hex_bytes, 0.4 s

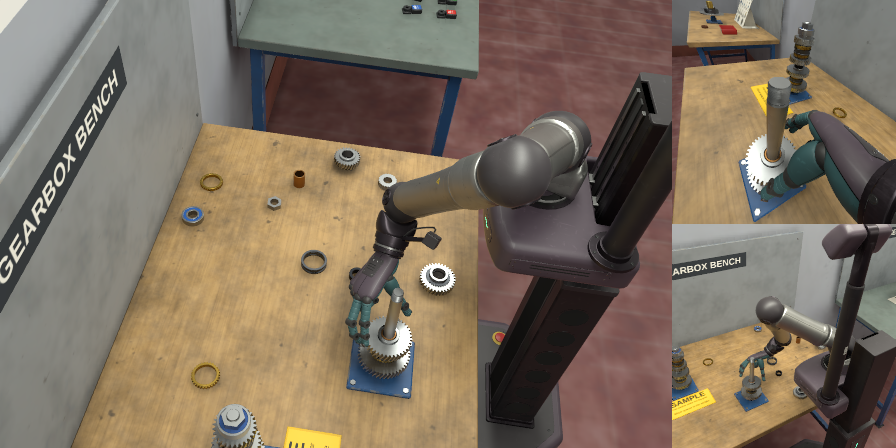R 161 1095 685, 29 87 -39, -80 0 -60, 96, tips 16 -10 124, 24 101 125, 6 103 126, -10 42 57, -22 41 51. Base. Camera 1236, 5 76 65, 100 -6 0

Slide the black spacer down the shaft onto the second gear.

8097FF7B58008008000008008008008018107FB8008008008027F783F8027EF840800800800
